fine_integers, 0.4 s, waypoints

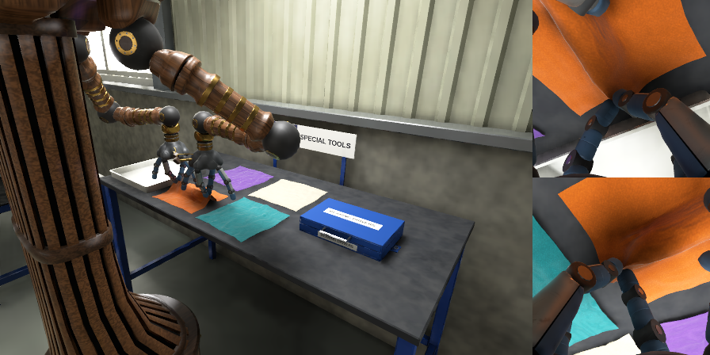R 383 -96 54, 0 0 -100, 94 33 0, 0, tips 0 -11 182, 115 0 177, 0 7 182, -116 0 177. L 367 109 52, 0 1 -100, -94 -34 0, 0, tips 0 0 176, 115 0 177, 0 -17 176, -116 0 177. Base. Camera -353 -1090 579, 69 63 -36, 68 -74 1
38296,-9619,5351,-18108,-25643,2,0,0,-1134,18180,11515,-4,17731,2,705,18241,-11579,-3,17678,36714,10905,5235,-25638,18074,42,0,0,0,17572,11527,-2,17713,17,-1744,17554,-11581,-2,17698,0,0,0

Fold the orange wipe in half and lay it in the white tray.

38388,-9617,3214,-18113,-25648,-13,58,0,2178,15911,11553,-4,17686,-2,-3725,14921,-11569,-3,17686,36695,10935,2899,-25639,18082,39,0,0,-2045,16047,11536,-2,17705,21,1223,15486,-11639,-2,17633,4,-19,-1
